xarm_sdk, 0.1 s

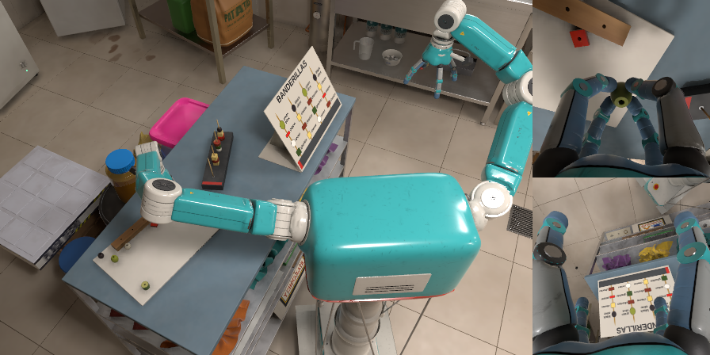R 439 -204 436, 0 0 -100, 0 100 0, 126, tips 0 -73 123, 72 0 123, 0 72 123, -72 0 123. L 300 668 116, 1 -1 -100, 89 46 1, 18, tips 0 15 123, 15 0 123, 0 -16 123, -16 0 123. Base. Camera -608 288 1313, 62 2 -78, -3 -100 -5
right.set_servo_cartesian([438.9, -204.4, 435.5, 179.9, 0.0, 180.0])
right.set_gripper_position(850)
right.move_thumb(0.0, -72.6, 123.2)
right.move_index(72.4, 0.0, 123.3)
right.move_middle(0.0, 72.4, 123.3)
right.move_ring(-72.4, 0.0, 123.3)
left.set_servo_cartesian([299.6, 668.1, 116.0, 179.7, 0.5, 117.1])
left.set_gripper_position(122)
left.move_thumb(0.0, 15.4, 122.8)
left.move_index(15.5, 0.0, 122.9)
left.move_middle(0.0, -16.1, 122.6)
left.move_ring(-16.1, 0.0, 122.7)
base.move(0.0, 0.0, 0.0)

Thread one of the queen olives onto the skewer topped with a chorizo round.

right.set_servo_cartesian([439.0, -204.4, 435.5, 179.9, -0.1, 180.0])
left.set_servo_cartesian([347.4, 639.3, 129.3, 179.8, 1.0, 117.1])
left.set_gripper_position(22)
left.move_thumb(0.0, 4.1, 117.3)
left.move_index(-0.2, 0.0, 114.8)
left.move_middle(0.0, -1.4, 115.0)
left.move_ring(-0.5, 0.0, 114.7)
base.move(0.0, 0.1, 0.0)
